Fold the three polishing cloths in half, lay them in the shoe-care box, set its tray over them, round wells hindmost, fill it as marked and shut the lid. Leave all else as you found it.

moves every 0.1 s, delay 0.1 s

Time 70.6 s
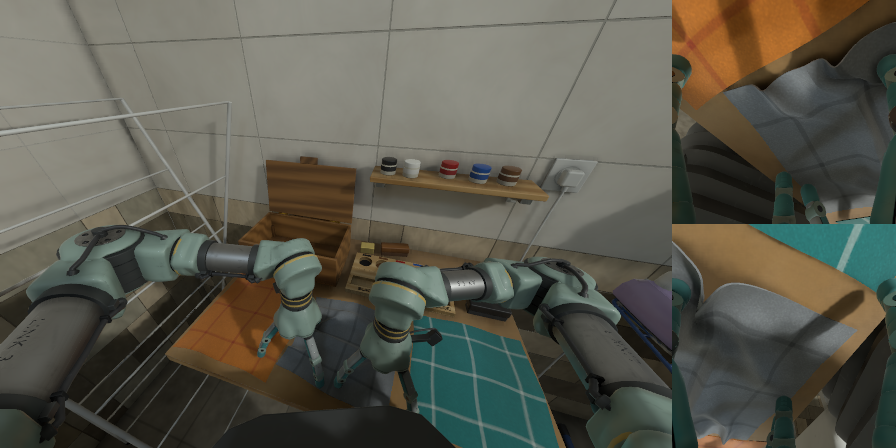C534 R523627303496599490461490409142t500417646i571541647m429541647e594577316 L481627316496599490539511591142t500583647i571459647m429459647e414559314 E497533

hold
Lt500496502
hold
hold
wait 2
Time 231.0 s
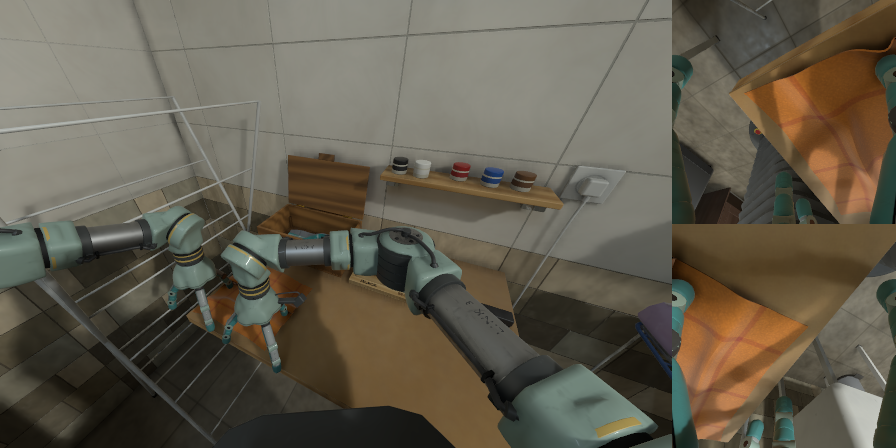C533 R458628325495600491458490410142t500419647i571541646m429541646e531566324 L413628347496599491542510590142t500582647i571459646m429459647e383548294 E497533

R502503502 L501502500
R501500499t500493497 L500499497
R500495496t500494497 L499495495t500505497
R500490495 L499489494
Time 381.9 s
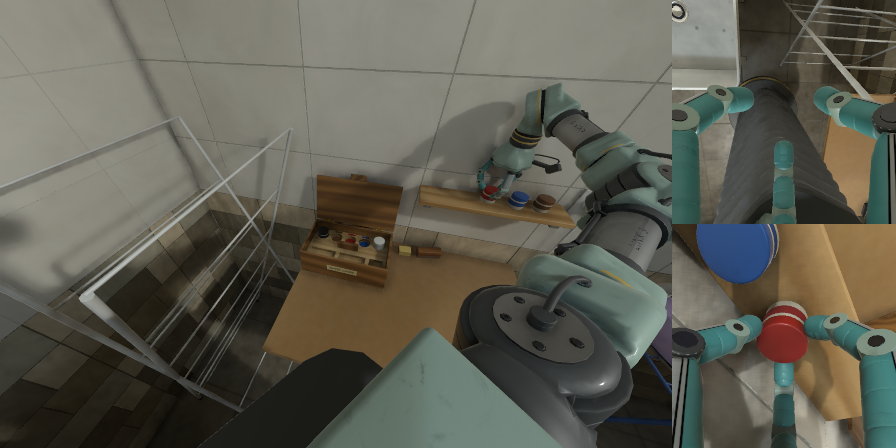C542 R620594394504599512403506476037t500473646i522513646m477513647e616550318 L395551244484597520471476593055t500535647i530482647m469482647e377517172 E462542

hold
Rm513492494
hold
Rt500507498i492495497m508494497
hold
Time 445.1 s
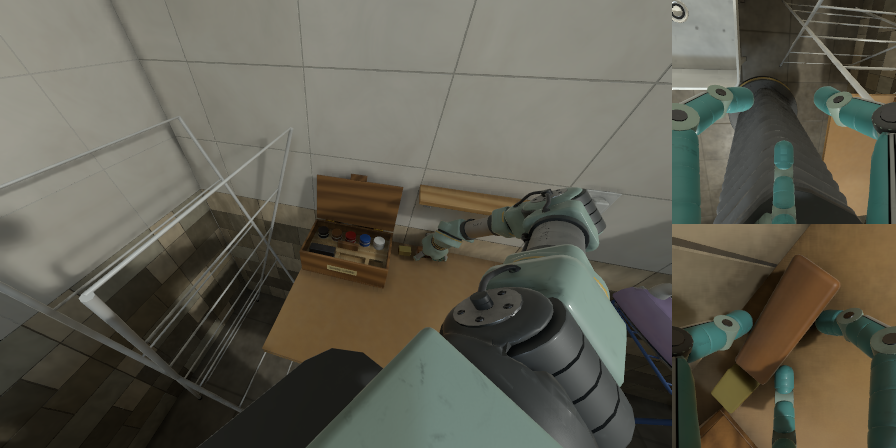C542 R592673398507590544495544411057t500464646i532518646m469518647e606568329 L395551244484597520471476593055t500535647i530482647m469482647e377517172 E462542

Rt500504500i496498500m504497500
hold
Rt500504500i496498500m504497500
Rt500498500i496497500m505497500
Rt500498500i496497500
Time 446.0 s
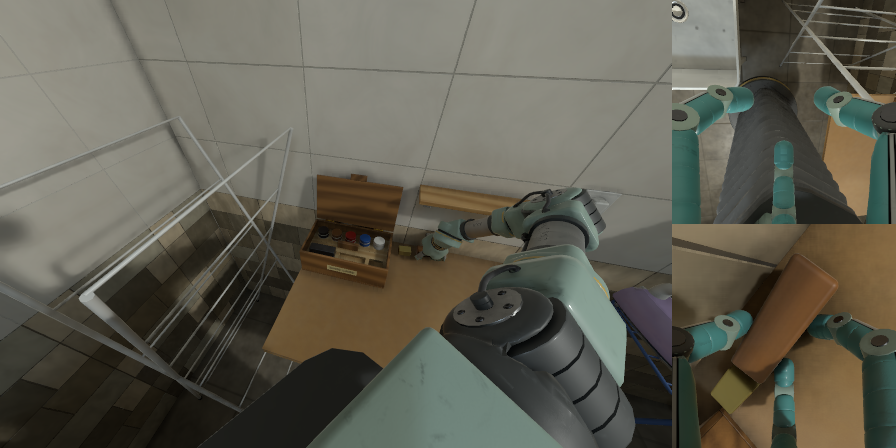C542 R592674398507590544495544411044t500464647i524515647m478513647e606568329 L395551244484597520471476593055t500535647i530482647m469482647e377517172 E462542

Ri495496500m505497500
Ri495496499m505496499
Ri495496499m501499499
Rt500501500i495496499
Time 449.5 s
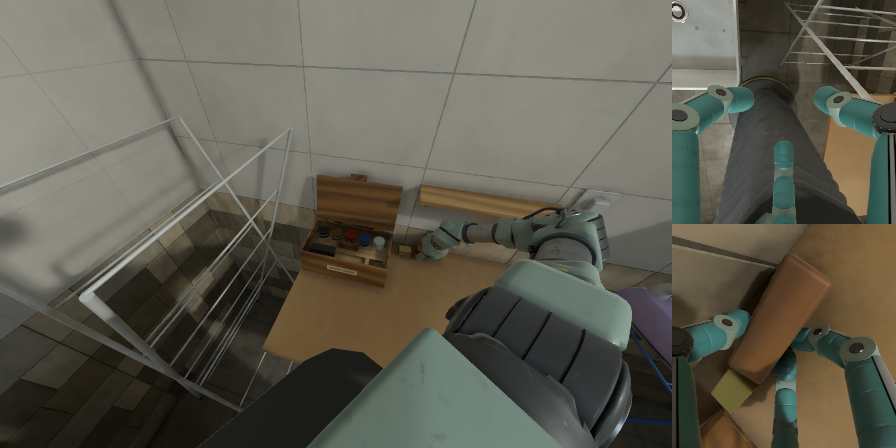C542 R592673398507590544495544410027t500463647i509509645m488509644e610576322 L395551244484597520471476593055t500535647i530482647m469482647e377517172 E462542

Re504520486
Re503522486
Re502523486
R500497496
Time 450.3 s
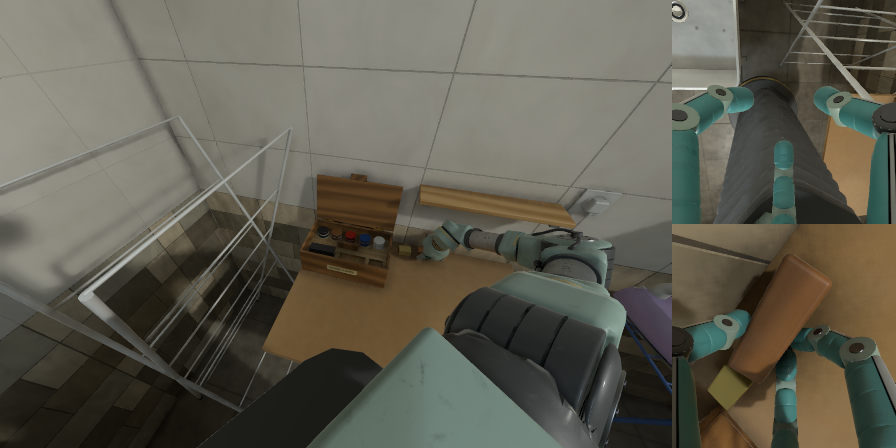C542 R592673395507590544493544410027t500463647i509509645m488509644e613582315 L395551244484597520471476593055t500535647i530482647m469482647e377517172 E462542

R502497476500506500500
R503497474500507500500
R503497473500507500500
R503498473500507500500
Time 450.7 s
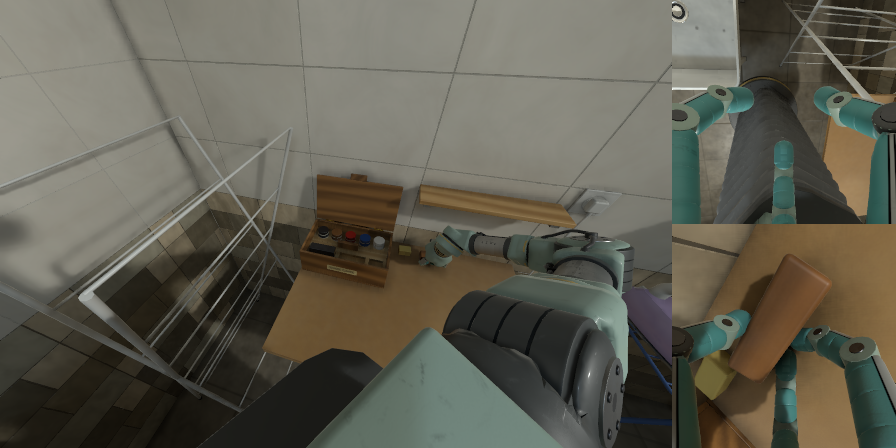C542 R593673388510590543487544411027t500463647i509509645m488509644e615581313 L395551244484597520471476593055t500535647i530482647m469482647e377517172 E462542

R503498473501506500500
R503499473500506500500
R503498473500506500500
R502498475500506500500
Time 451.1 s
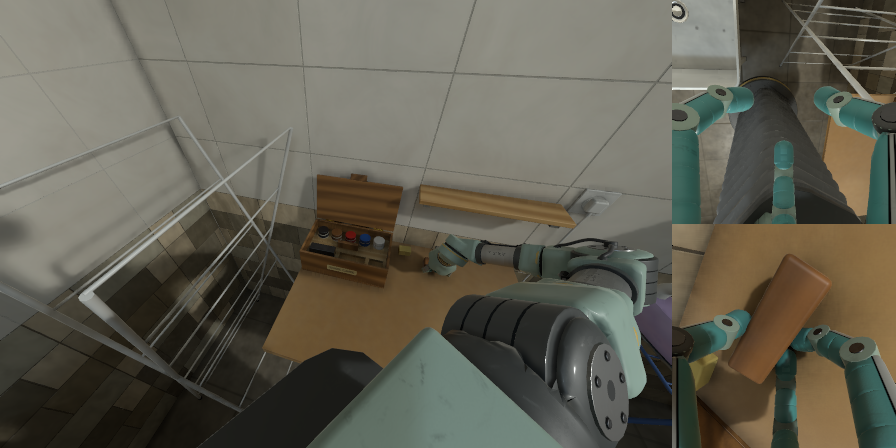C542 R594673379513590542480544412027t500463647i509509645m488509644e619580307 L395551244484597520471476593055t500535647i530482647m469482647e377517172 E462542

R502499477500505500500
R501499482500504499500
R501499486
R501498491
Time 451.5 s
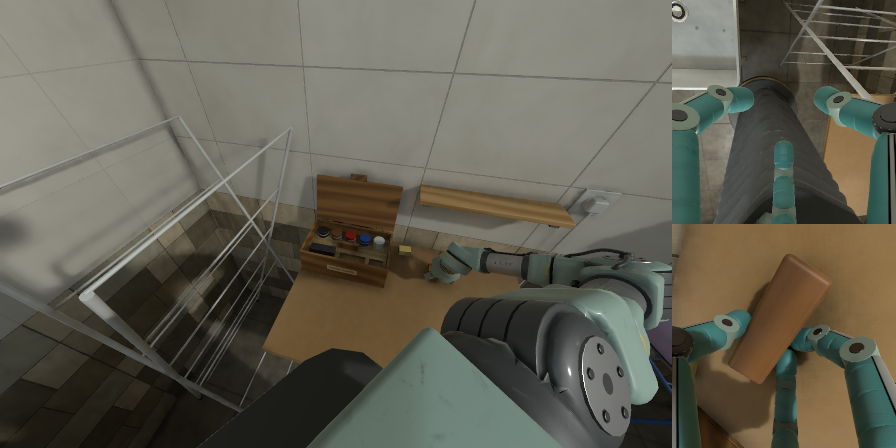C542 R595673372517590541475544414027t500463647i509509645m488509644e621581301 L395551244484597520471476593055t500535647i530482647m469482647e377517172 E462542

R501498495500501500500
hold
hold
hold
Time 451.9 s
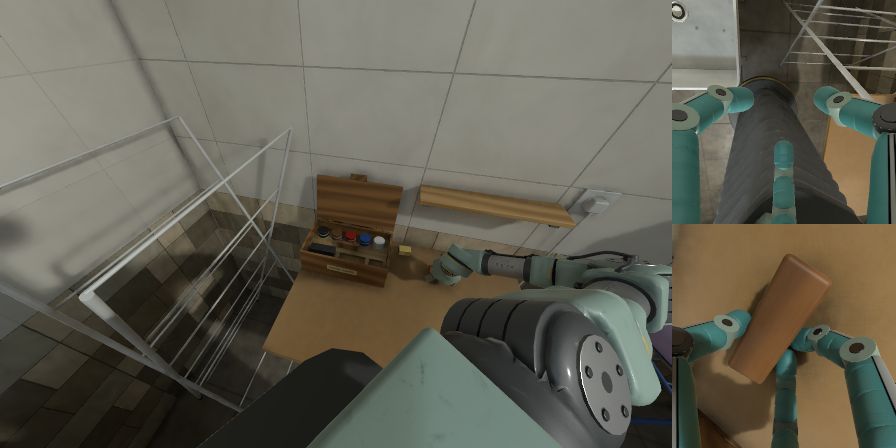C542 R595673371517590541474544414027t500463647i509509645m488509644e622581300 L395551244484597520471476593055t500535647i530482647m469482647e377517172 E462542

R500499499
R500500499
hold
R500501499e499498504
Re499496505
R500500499
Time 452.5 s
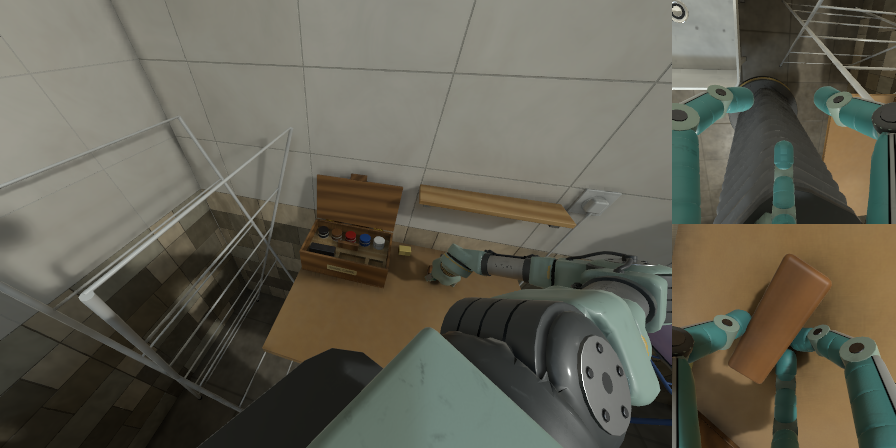C542 R595673371517590541474544414027t500463647i509509645m488509644e621581301 L395551244484597520471476593055t500535647i530482647m469482647e377517172 E462542

R500500499
Re499498503
R500501499
R500498499
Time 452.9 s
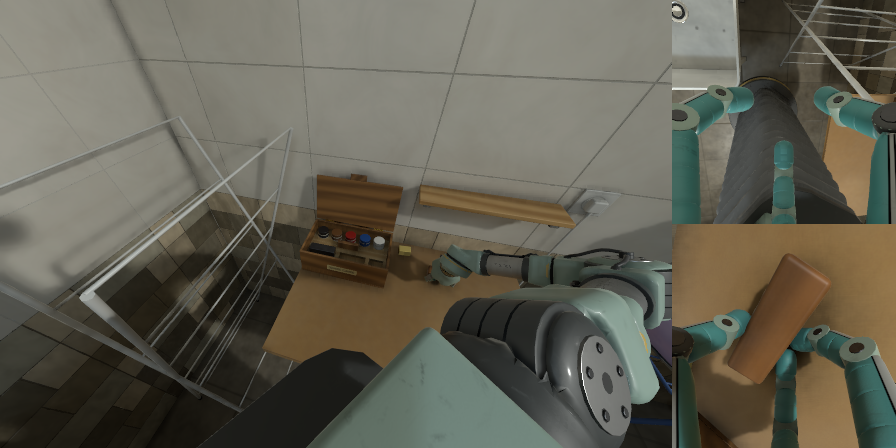C542 R595674371517590541474544414026t500463647i508509645m488509643e621580302 L395551244484597520471476593055t500535647i530482647m469482647e377517172 E462542

hold
hold
hold
hold
hold
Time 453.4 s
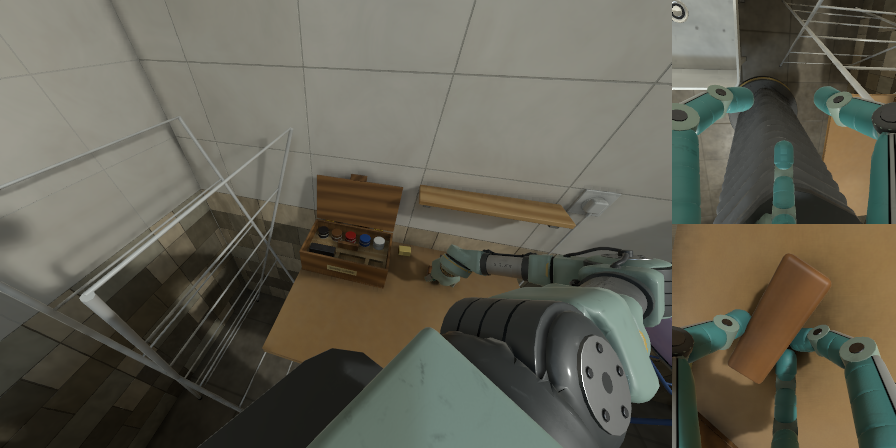C542 R595674371517590541474544414026t500463647i508509645m488509643e621580302 L395551244484597520471476593055t500535647i530482647m469482647e377517172 E462542

Ri499496498m500498500
Rt500507499i507500501m494501502
Rt500506500i515505502m487505503
Ri517506502m486506503
Rt500506500i516506502m487505502
Rt500505499i512504500m491504500
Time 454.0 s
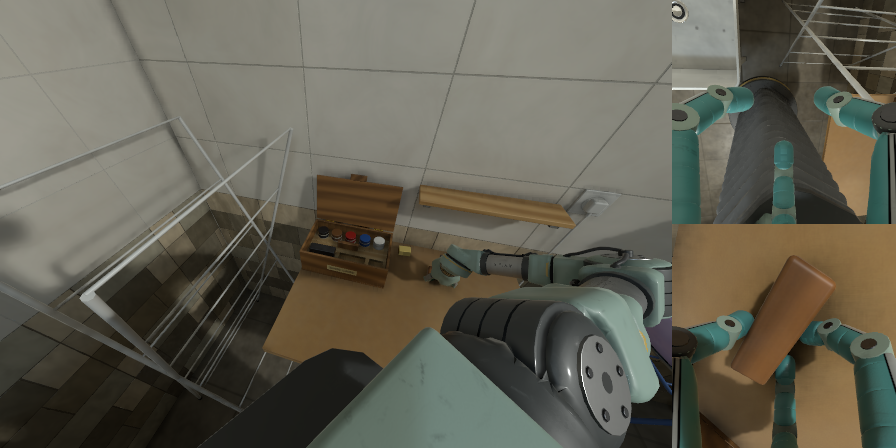C542 R595674371517590541474544414042t500467647i522514646m477514646e621580302 L395551244484597520471476593055t500535647i530482647m469482647e377517172 E462542

Rt500501499i507503500
Rt500499499i502501500m498501500
R501497499t500496499i502502500m497502500
R501496500t500496500i501501500m498501500
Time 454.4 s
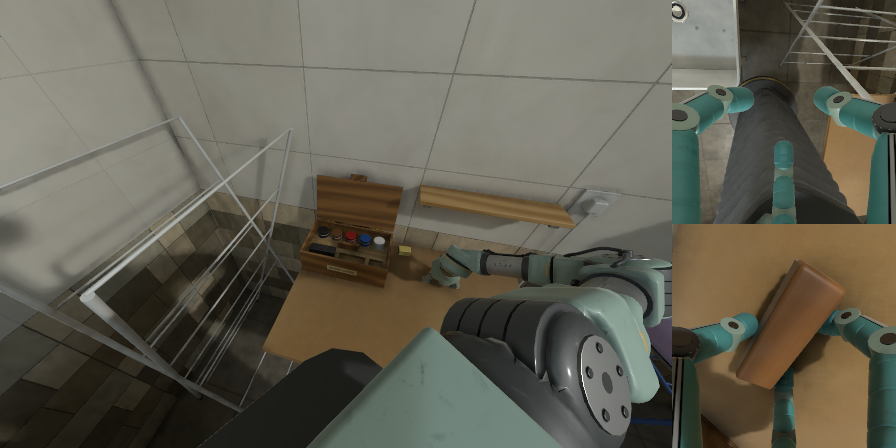C542 R595674371517590541474544414052t500467646i531517647m470517646e621580302 L395551244484597520471476593055t500535647i530482647m469482647e377517172 E462542

Rt500496500m498501500
R500496501
hold
hold
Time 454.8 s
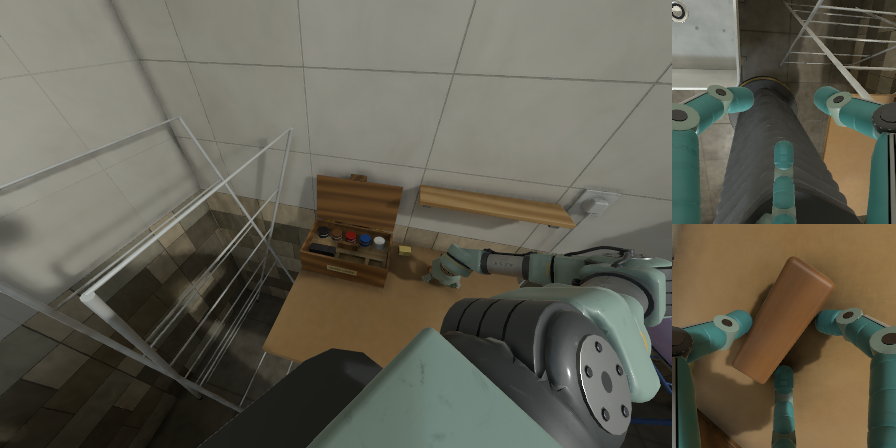C542 R595673372517590541474544414057t500463646i531518647m468518646e621580302 L395551244484597520471476593055t500535647i530482647m469482647e377517172 E462542

hold
hold
R500493498
R499487497t500499500
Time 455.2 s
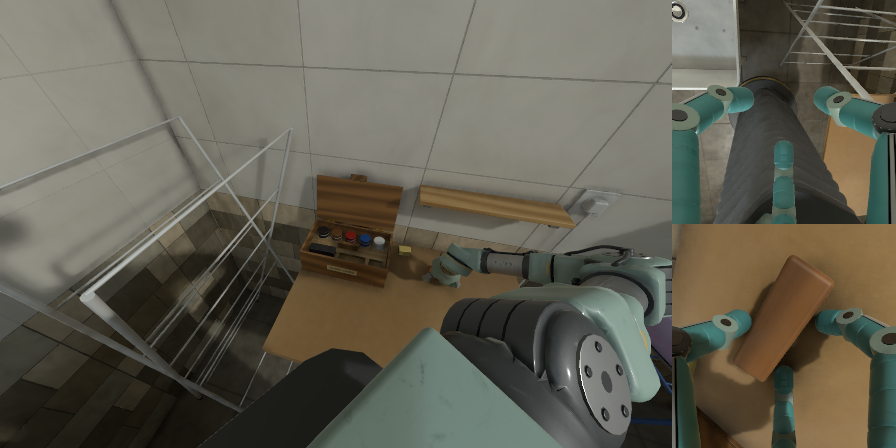C542 R595673372517590541474544414057t500463646i531518647m468518646e621580302 L395551244484597520471476593055t500535647i530482647m469482647e377517172 E462542

R498478497t500503500i495497499m505497499e505494493
R496472498t500502500i499500500m501499500e506497489
R493471500501502501500t500502500i496498499m504498499e504503489
R490474502501505502500t500501500i501500500m500501500e501507493
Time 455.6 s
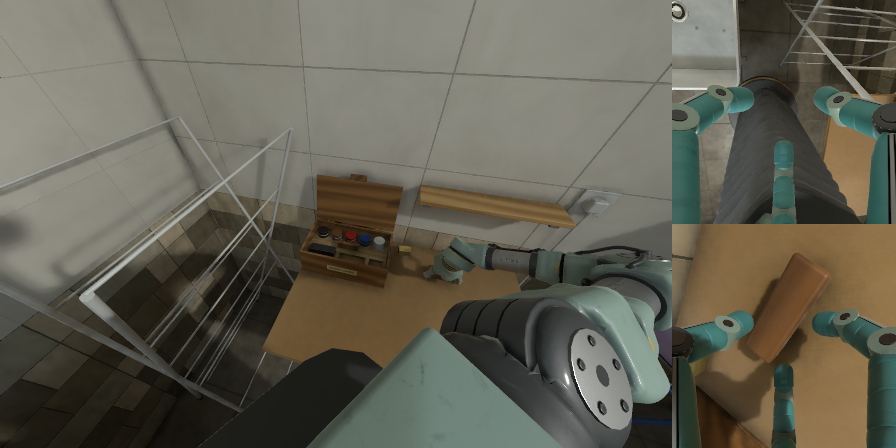C542 R594665371517590541474544414053t500465646i529517646m471517646e623578300 L395551244484597520471476593055t500535647i530482647m469482647e377517172 E462542

R488483503501510504500t500502499i496498499m504498499
R488490505502514505500t500502501i501500501m499500501
R489496506502517506500t500502500i497498500m503498500
R490497507502517506500t500501501i501501501m499500501
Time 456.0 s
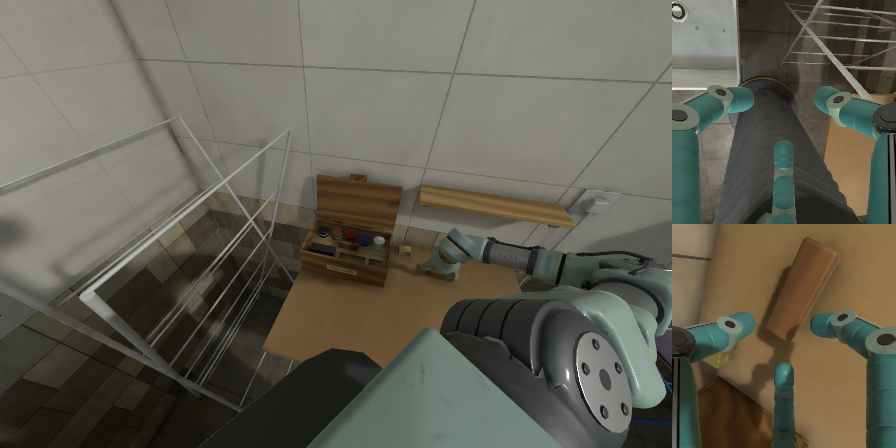C542 R590660373518590540459544420049t500467646i528516646m472516646e622581300 L395551244484597520471476593055t500535647i530482647m469482647e377517172 E462542

R491498507502518507500e493505512
R491498508502518507500i499500500m500500501
R491498508502518507500t500501500i500499500
R491497509502518507500i499499500m501500500
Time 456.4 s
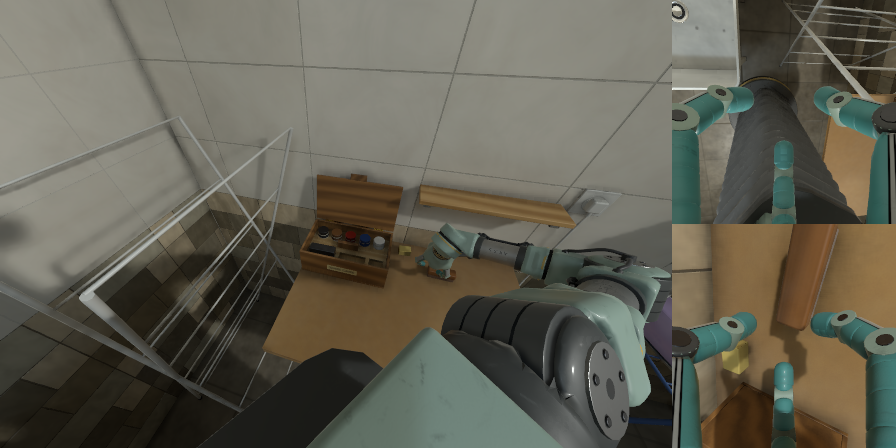C542 R587660376519591538440541432048t500467647i527516647m472516647e620583303 L395551244484597520471476593055t500535647i530482647m469482647e377517172 E462542

R491498510502518507500t500501500
R491498510502518507500m502499500e491503515
R491498511502517507500t500502500m501500500e492496518
R491498511502517507500t500501500m501499500e492491521
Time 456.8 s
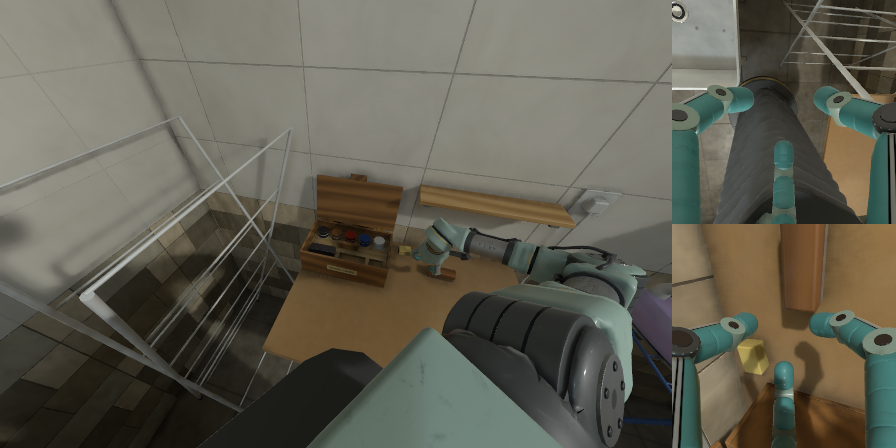C542 R583660380519591536423537448046t500469647i527515647m474515647e617585308 L395551244484597520471476593055t500535647i530482647m469482647e377517172 E462542

R491498511502517507500t500504499i495497498m505497498e491492520
R490498511502518507500t500501500i499500500m501500500e490495519
R490498511502518506500e489496519
R490499511503518506500i501501501e489497518
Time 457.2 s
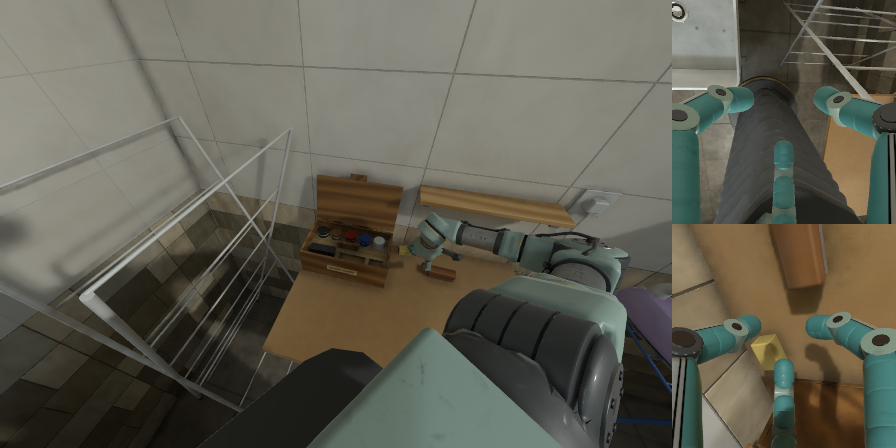C542 R580660384519592534411531466042t500471647i525515646m476515647e613583315 L395551244484597520471476593055t500535647i530482647m469482647e377517172 E462542

R489499511503518505500m499500500e488500517
R487500511503518505500e486505516
R486502512502518505500e484510515
R486504512502518505500e482514514
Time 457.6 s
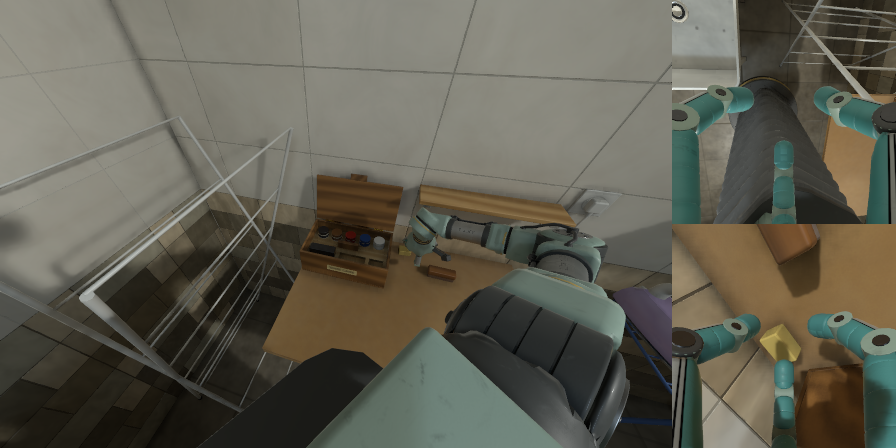C542 R576660388521592532404526488043t500470647i526515647m475515647e609584320 L395551244484597520471476593055t500535647i530482647m469482647e377517172 E462542

R488506513503518505500e481516513
R489507514503518505500e481515513
R492508515502516504500e482513512
R495508514502513503500e483510512
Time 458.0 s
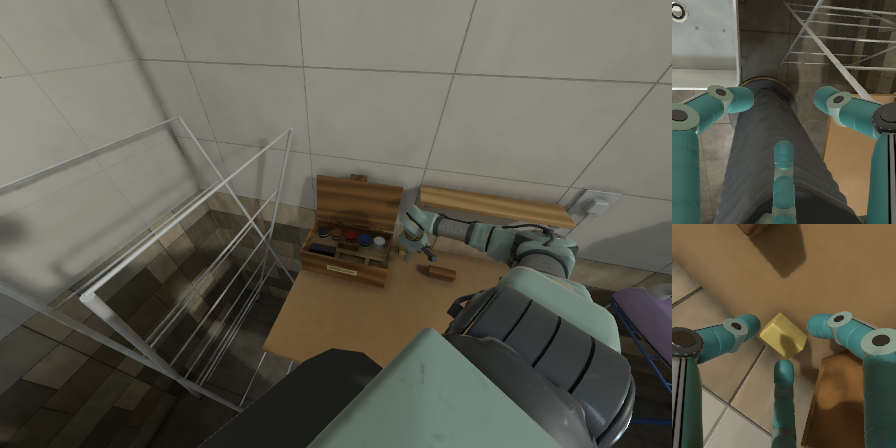C542 R572663393523593530403521509043t500470647i526515647m475515647e603589324 L395551244484597520471476593055t500535647i530482647m469482647e377517172 E462542

R498508513e486507510
R500507512501503501500e489506507
R501505507e493504505
hold
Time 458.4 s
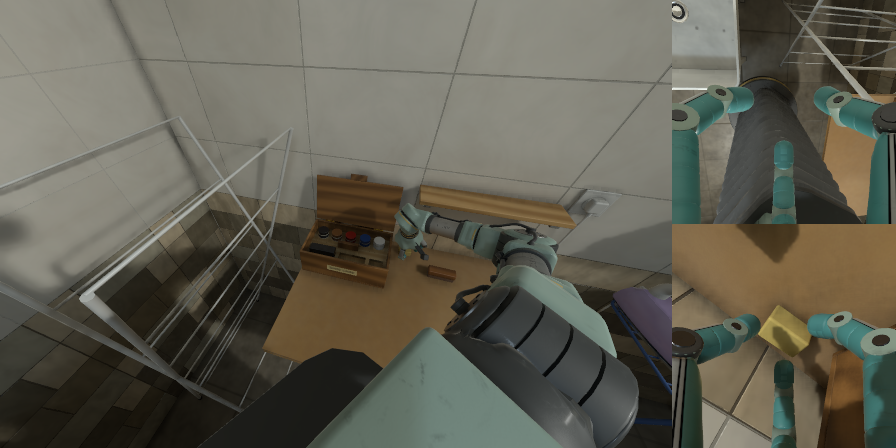C542 R572667398523593529403519516043t500470647i526515647m475515647e599591327 L395551244484597520471476593055t500535647i530482647m469482647e377517171 E462542

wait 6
R501498499
hold
hold
R501499500
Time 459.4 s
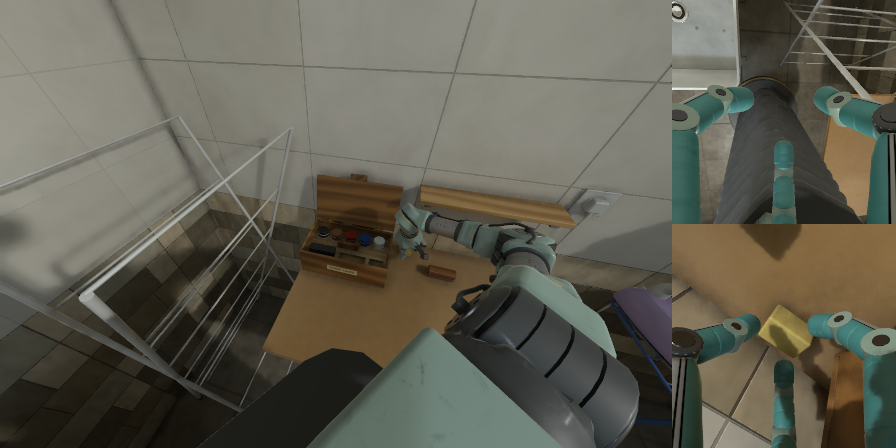C542 R572666398523593529403519516043t500470647i526515647m475515647e599590327 L395551244484597520471476593055t500535647i530482647m469482647e377517172 E462542

R501499501
R501499502500501501500e497498504
R501500503499501502500e496497505
R502500505499501502500e496498505
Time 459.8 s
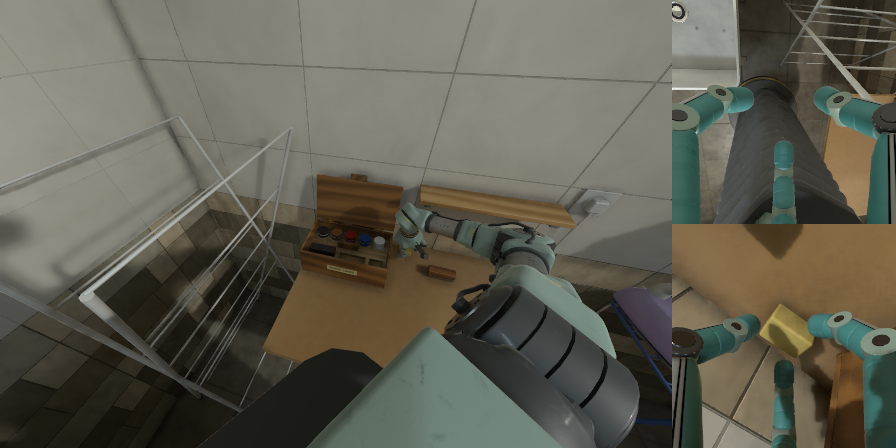C542 R572667399522593529403518517043t500470647i526515647m475515647e599590328 L395551244484597520471476593055t500535647i530482647m469482647e377517172 E462542

R501501505499501502500
R502502505499501502500
R501502505499501502500
R502502505499501502500
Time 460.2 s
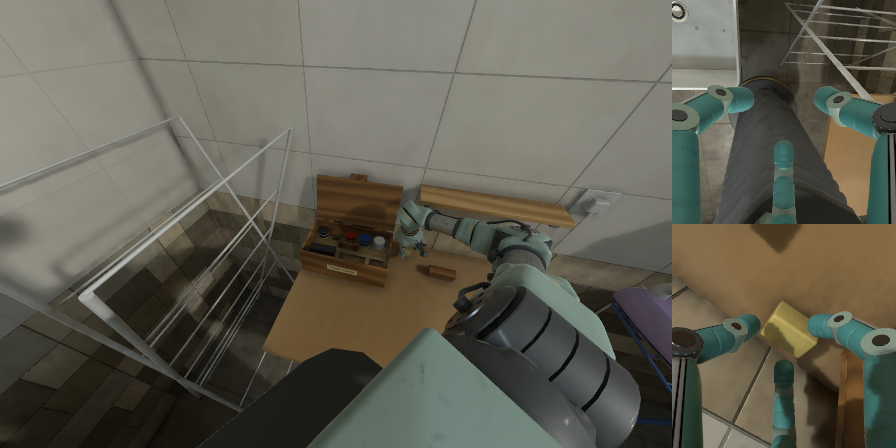C542 R573668401520594527403516517043t500470647i526515647m475515647e597590329 L395551244484597520471476593055t500535647i530482647m469482647e377517171 E462542

R501503503
R501504503
R501504502
R501505502
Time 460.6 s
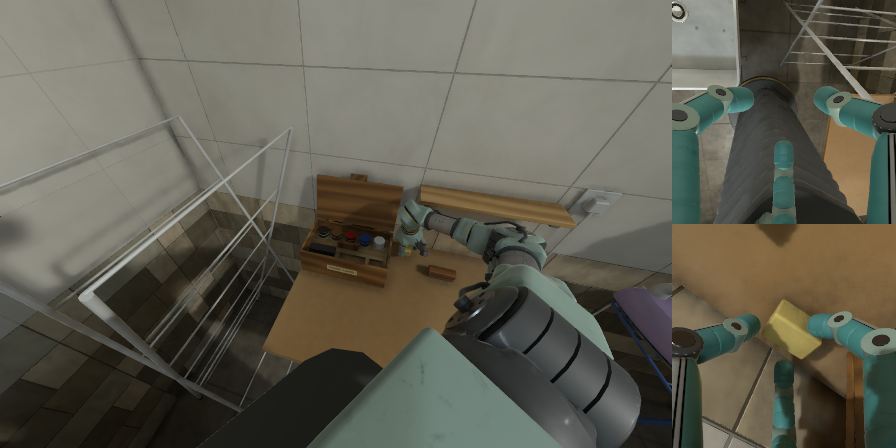C542 R573670403519595526403515518043t500470647i526515647m475515647e596592329 L395551244484597520471476593055t500535647i530482647m469482647e377517171 E462542

R501505501
R501505500
R501505500e496501502
R501504500e497499502
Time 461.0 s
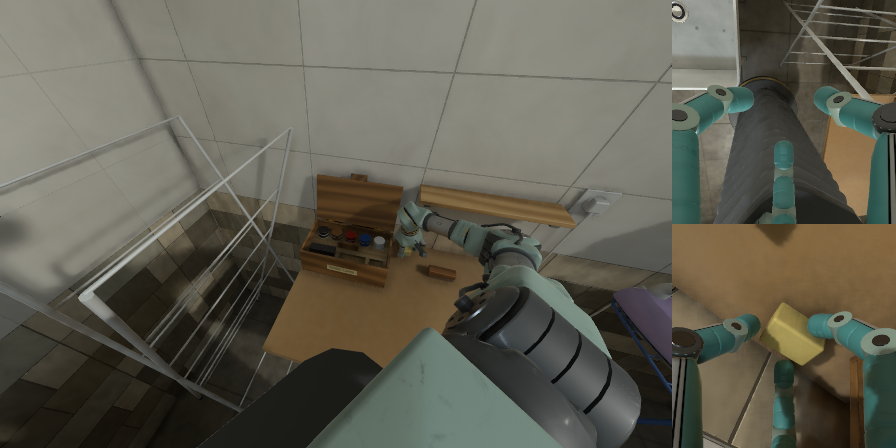C542 R573672403520595526403515518043t500470647i526515647m475515647e595593330 L395551244484597520471476593055t500535647i530482647m469482647e377517171 E462542

Re497497503
R500500499
hold
hold
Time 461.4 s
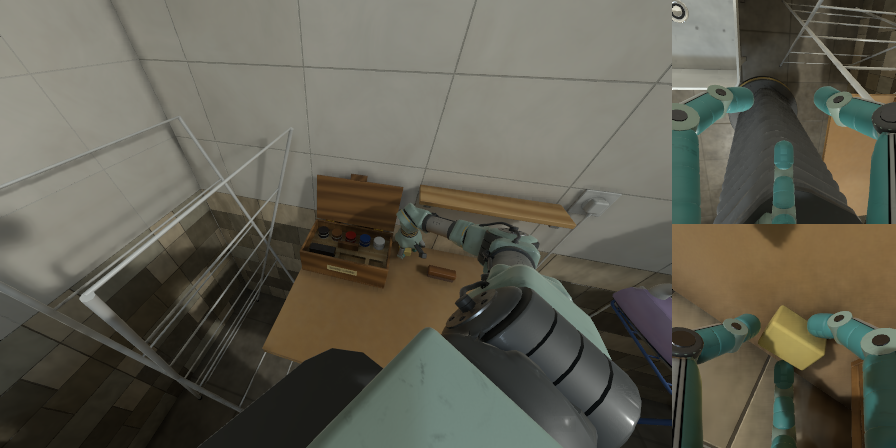C542 R574673404520594526403515518043t500470647i526515647m475515647e594593330 L395551244484597520471476593055t500535647i530482647m469482647e377517172 E462542

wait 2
R499499499
R499500499t500504500m504498500
Rt500505500
Rt500505500m504498500
Rt500505500m499500500
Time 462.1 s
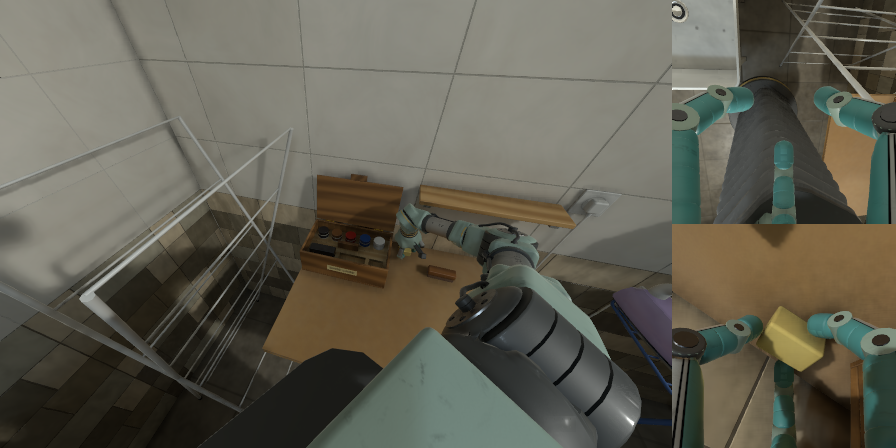C542 R573674404520594526403515518039t500474647i526515647m477514647e594593330 L395551244484597520471476593055t500535647i530482647m469482647e377517171 E462542

Rt500503499i495498499m504498499
Rt500506497i491495497m509495496
Ri491495497m510494496
Rt500503498i494497498m506497497
Rm506498498
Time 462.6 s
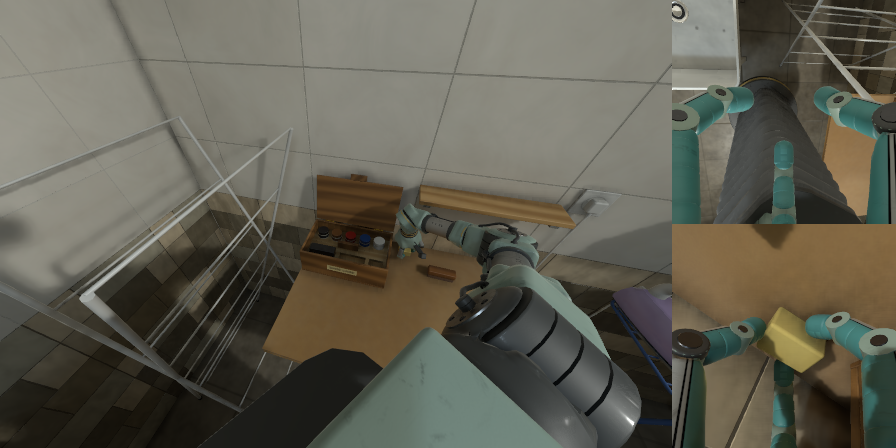C542 R573674404520594526403515518036t500475646i524514646m478512646e594593330 L395551244484597520471476593055t500535647i530482647m469482647e377517171 E462542

Rt500504499
Rm505498499
hold
hold
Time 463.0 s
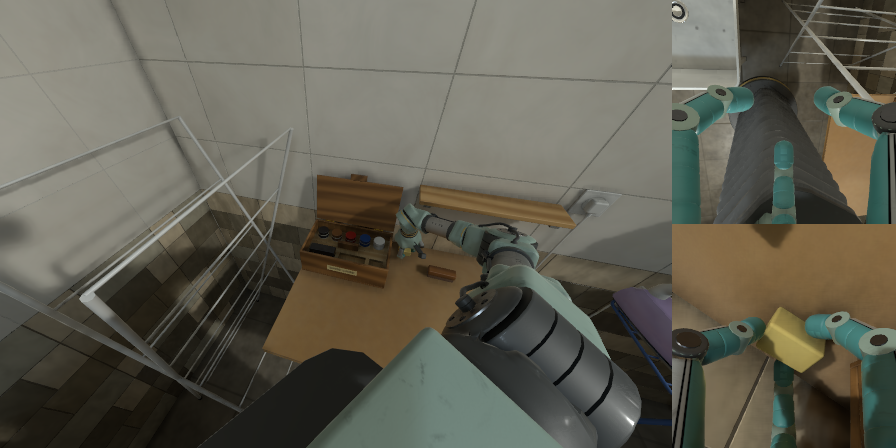C542 R573674404520595526403515518036t500475646i524514646m478513646e594593330 L395551244484597520471476593055t500535647i530482647m469482647e377517171 E462542

R499497496m507497498
R498496492i494497498
R497495487
R498495482
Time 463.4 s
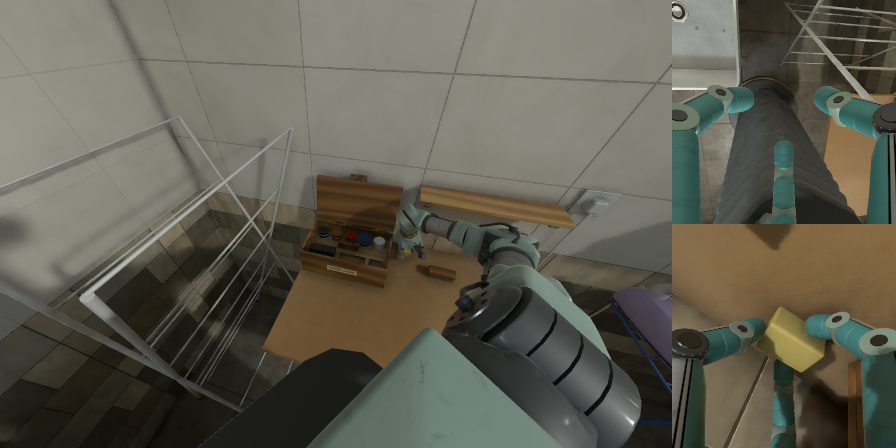C542 R573673402520595526403515518036t500475646i524514646m478513646e595592329 L395551244484597520471476593055t500535647i530482647m469482647e377517171 E462542

R498495477500499500500
R498496473500498501500
R498495471500497501500
R498495471500497500500
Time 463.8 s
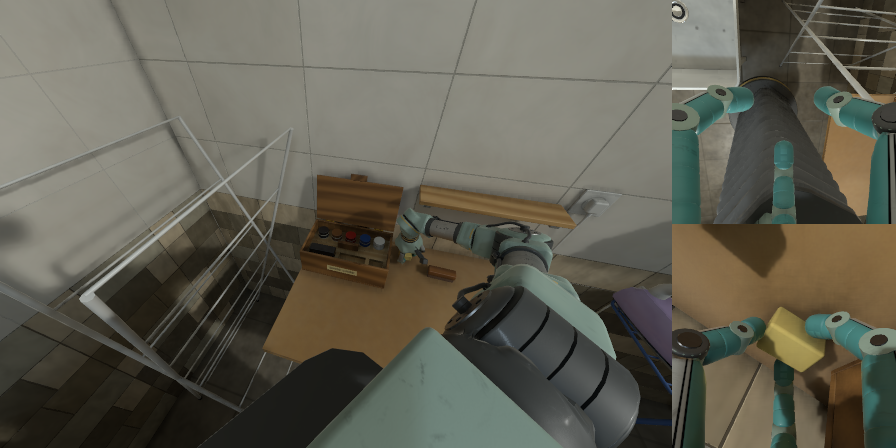C542 R572672396519594527403515517036t500475646i524514646m478513646e599589328 L395551244484597520471476593055t500535647i530482647m469482647e377517171 E462542

R498495473500497500500
R499495476500497500500
R499496481
R500496486500498500500
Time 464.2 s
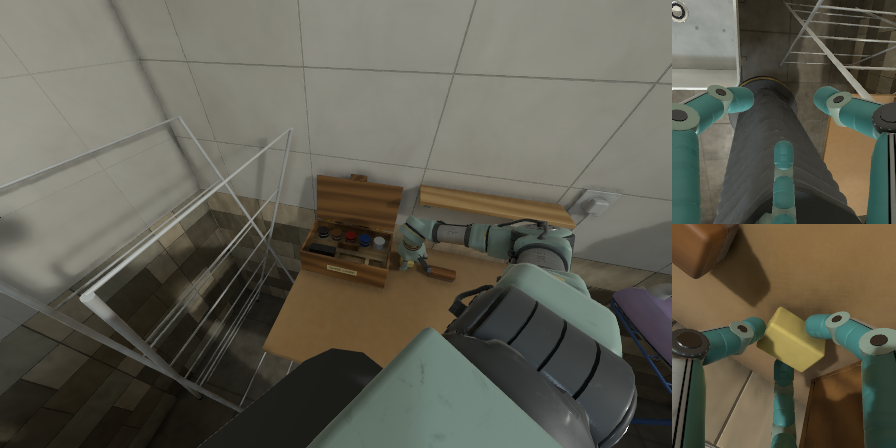C542 R571671386518594528402515513036t500475646i525513646m478513646e605583325 L395551244484597520471476593055t500535647i530482647m469482647e377517172 E462542

hold
R500498496
R500498498
hold
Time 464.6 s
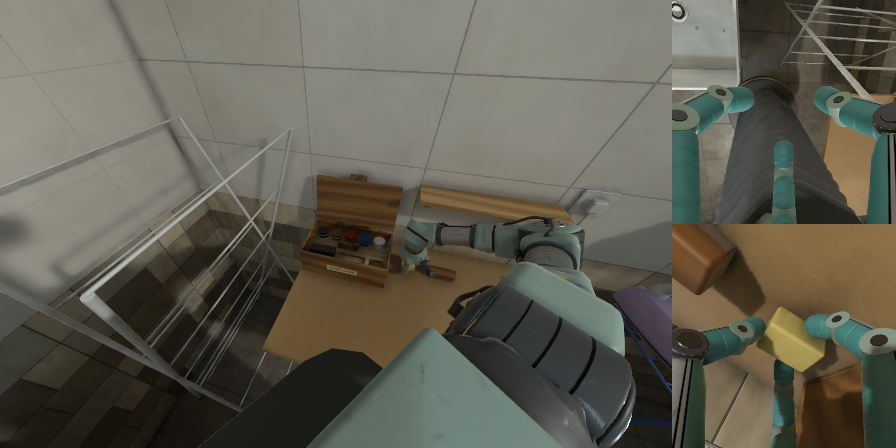C542 R571671384518594528402515512036t500475646i525513646m478513646e606582324 L395551244484597520471476593055t500535647i530482647m469482647e377517172 E462542

hold
R501497497499498500500
R501495494499495500500
R501493491500490500500
R502491488500487500500
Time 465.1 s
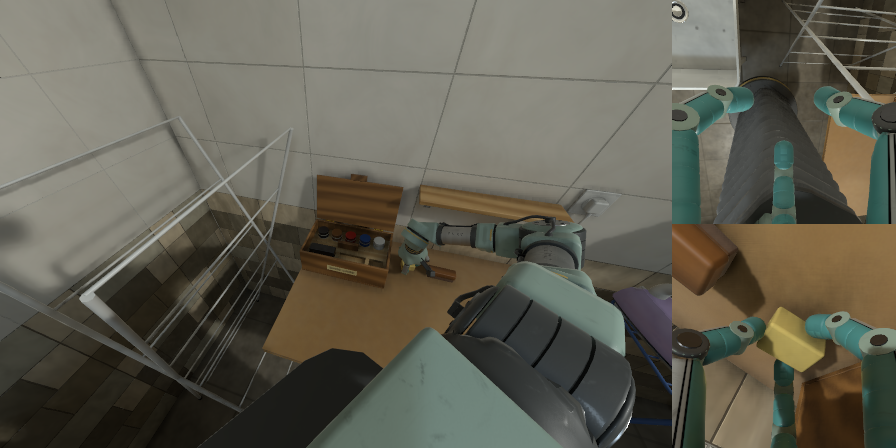C542 R571670383517595528401515508036t500475646i525513646m478513646e607580324 L395551244484597520471476593055t500535647i530482647m469482647e377517172 E462542

R502489487500483500500i493498498
R502487485500481501500
R501486484499480501500
R500485484499479501500
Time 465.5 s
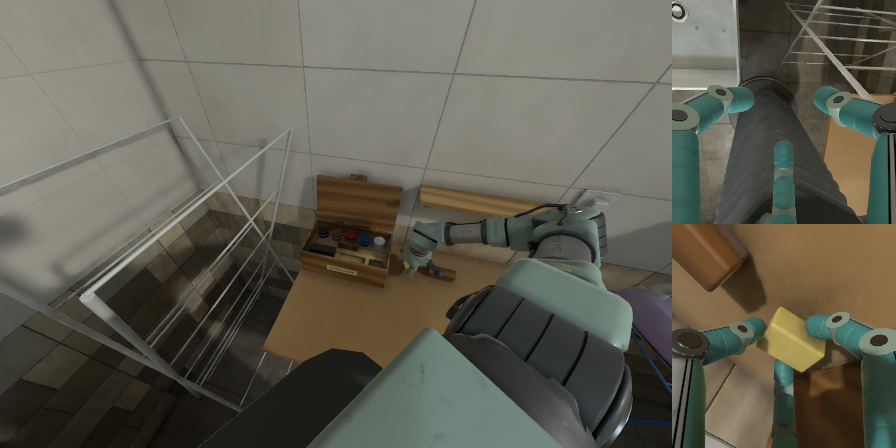C542 R572667379510595531402515488036t500475646i524514646m478513646e610568325 L395551244484597520471476593055t500535647i530482647m469482647e377517172 E462542

R499485486499479500500
R498484486500479500500
R498483487500479500500
R497482487500479500500
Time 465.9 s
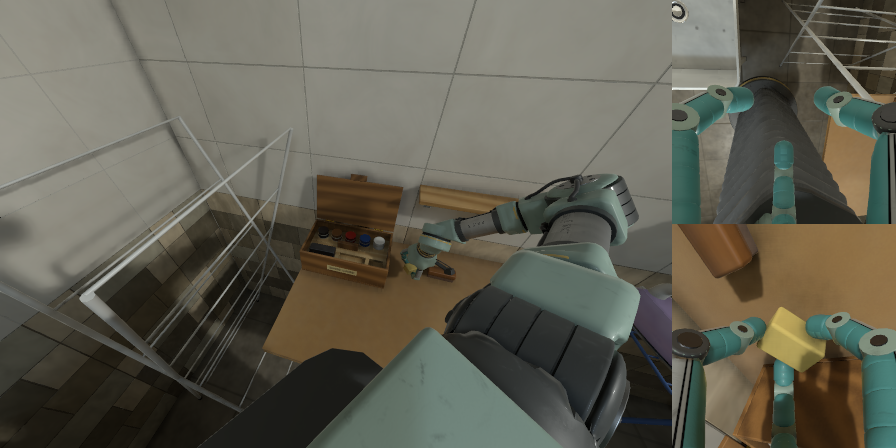C542 R571663375504595532407515467036t500475646i524514646m478513646e609557327 L395551244484597520471476593055t500535647i530482647m469482647e377517172 E462542

R496480487499479500500
R495478487499480500500
R495477488500480501500
R494477489500479501500
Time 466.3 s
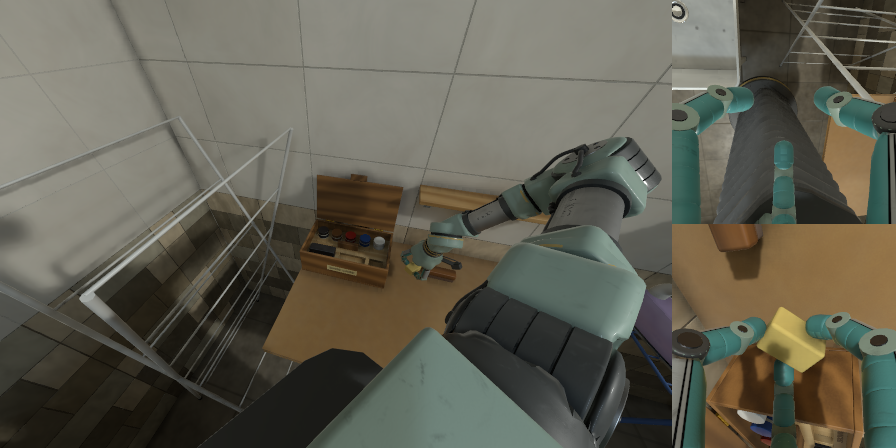C542 R569656370495595531420515442036t500475646i524514646m478513646e606541330 L395551244484597520471476593055t500535647i530482647m469482647e377517172 E462542

R493478491500479500500
R493479491500479500500
R492481492500479500500
R492482493500479500500
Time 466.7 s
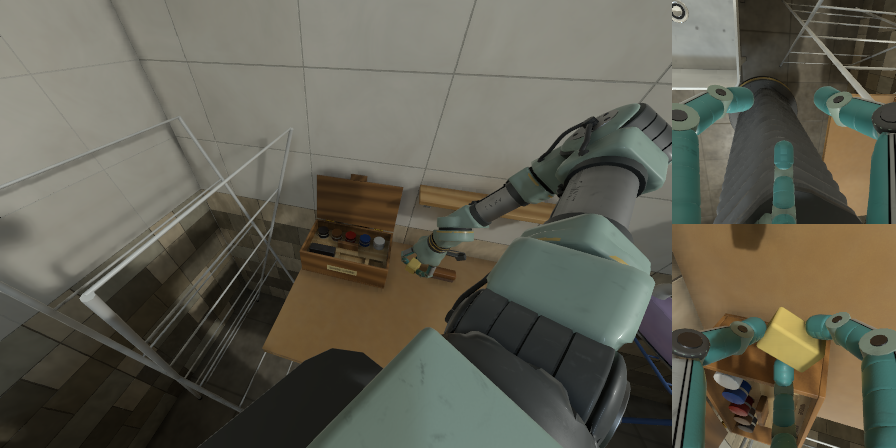C542 R566649367487595529437514424036t500475646i524514646m478513646e603531330 L395551244484597520471476593055t500535647i530482647m469482647e377517172 E462542

R491485495500479500500
R490487497500479500500
R487488499500479501500
R485489500500479501500
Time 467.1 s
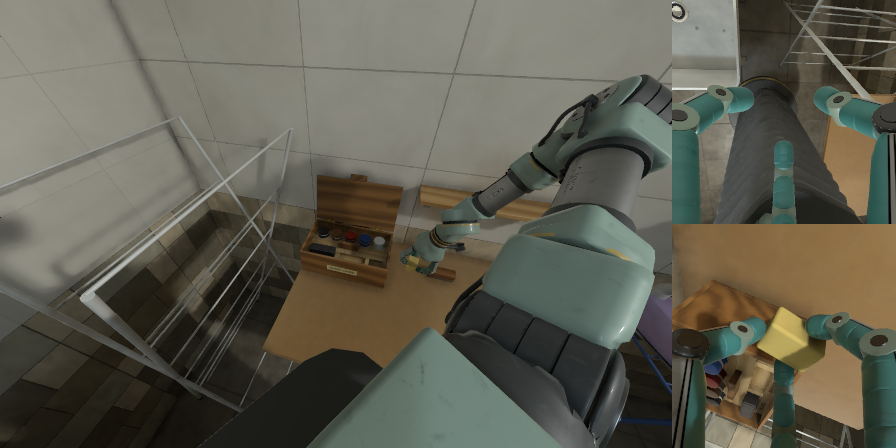C542 R563644366481595525456515412036t500475646i524514646m478513646e599525331 L395551244484597520471476593055t500535647i530482647m469482647e377517172 E462542

R481490501500480500500
R479490502500480500500
R476491502500479500500
R476491503500479500500
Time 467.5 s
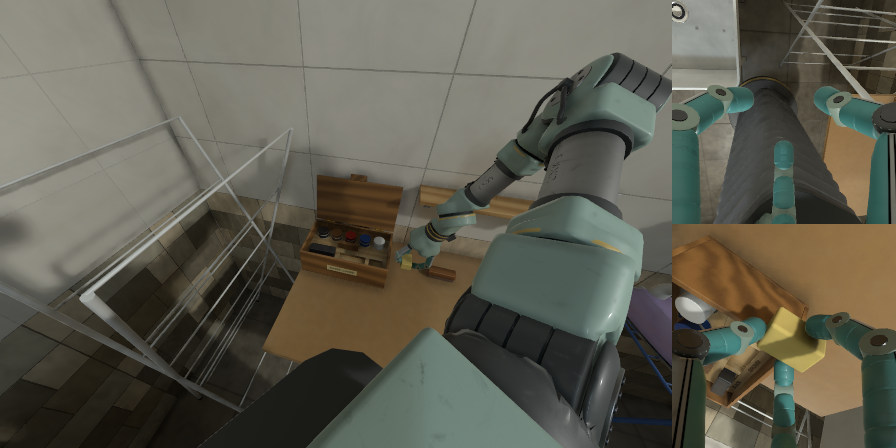C542 R556641367474595519482514403036t500475646i524514646m478513646e588519337 L395551244484597520471476593055t500535647i530482647m469482647e377517172 E462542

R476493503500479500500
R477494504500479500500
R479495503500479501500
R481496503500479501500t500505498i493496497m508497497
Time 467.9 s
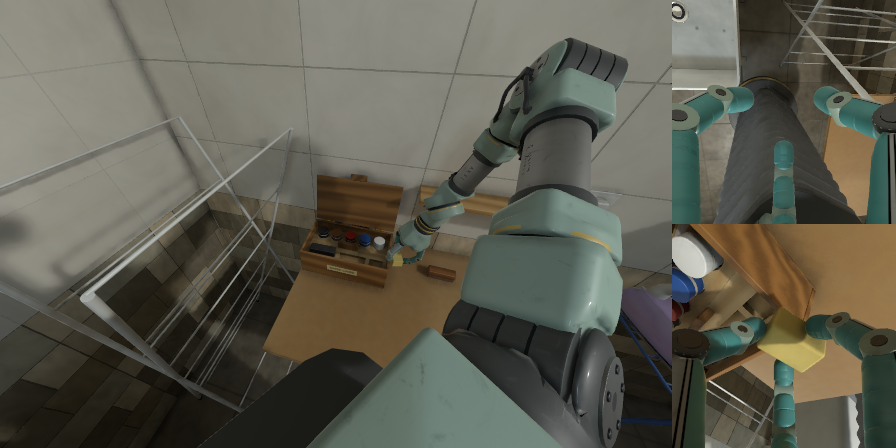C542 R548639368471595512507514401036t500475646i524514646m478513646e576516342 L395551244484597520471476593055t500535647i530482647m469482647e377517171 E462542

R485497503500480501500
R487498504500480500500i492496497
R489498504500479500500
R489498505500479500500
